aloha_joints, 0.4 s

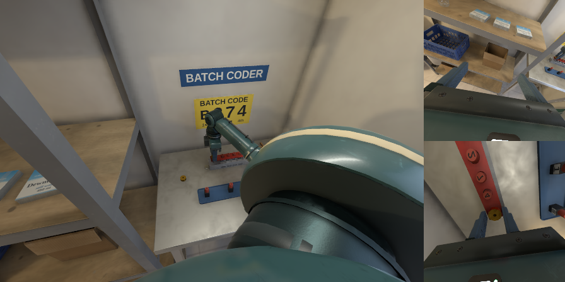R joints 17 40 3 85 39 -106 126, 428 -472 73, -1 0 -100, -74 67 1, 34. L joints -25 35 75 141 -77 90 -17, 283 373 352, 76 -41 -49, -47 -88 2, 110. Torso joints 506. Base. Head -49 39. Camera 86 -64 596, 51 -59 -63, -75 -66 0
[-0.442, 0.616, 1.317, 2.457, -1.351, 1.567, -0.298, 1.00, 0.305, 0.705, 0.059, 1.490, 0.675, -1.857, 2.201, 0.31, 0.506, 0.000, 0.000, 0.000, -0.853, 0.680]

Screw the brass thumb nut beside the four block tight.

[-0.442, 0.616, 1.317, 2.458, -1.351, 1.567, -0.298, 1.00, 0.301, 0.835, -0.084, 1.497, 0.839, -1.763, 1.474, 0.31, 0.506, 0.000, 0.000, 0.000, -0.851, 0.680]
